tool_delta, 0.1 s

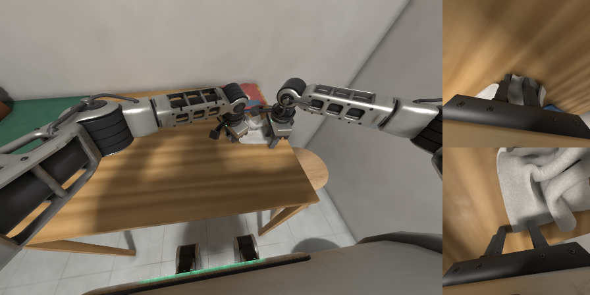R 188 431 375, 0 100 7, -6 -7 100, 47. L 38 427 388, 3 97 25, -60 -18 78, 26. Base. Head -8 52. Camera 446, 0 79 62, 100 0 0

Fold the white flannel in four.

R500504501500500500481 L500501500498500500493 B500500500
